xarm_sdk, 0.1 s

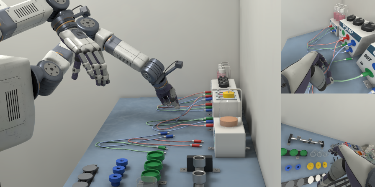R 445 77 345, 0 0 -100, 100 0 0, 96, tips 15 -12 123, 21 106 124, 4 106 125, -13 107 122, -28 104 102. L 284 720 65, 41 13 -90, 56 -82 14, 6, tips 18 -32 106, 18 -62 108, 6 -43 74, -10 -40 66, -22 -39 59. Base. Camera 1346 -791 614, -62 74 -25, 77 63 -5
right.set_servo_cartesian([444.6, 76.9, 344.7, -179.9, 0.0, 90.0])
right.set_gripper_position(850)
right.move_thumb(14.9, -12.0, 123.1)
right.move_index(21.1, 105.6, 124.2)
right.move_middle(3.9, 106.3, 125.3)
right.move_ring(-12.5, 106.7, 121.6)
right.move_little(-28.1, 104.4, 102.2)
left.set_servo_cartesian([284.1, 720.2, 64.5, 171.4, -24.3, 37.8])
left.set_gripper_position(55)
left.move_thumb(17.9, -31.6, 106.4)
left.move_index(17.8, -62.4, 107.7)
left.move_middle(6.4, -43.3, 73.9)
left.move_ring(-9.8, -40.4, 66.1)
left.move_little(-21.7, -39.0, 59.4)
base.move(0.0, 0.0, 0.0)

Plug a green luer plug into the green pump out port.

right.set_servo_cartesian([444.6, 76.7, 344.8, -180.0, 0.0, 90.0])
left.set_servo_cartesian([235.5, 721.8, 63.5, 176.0, -25.2, 34.9])
left.set_gripper_position(61)
left.move_thumb(18.1, -30.8, 106.7)
left.move_index(18.0, -62.2, 107.7)
left.move_middle(6.3, -43.6, 73.9)
left.move_ring(-9.9, -40.7, 65.5)
left.move_little(-21.5, -39.1, 59.5)
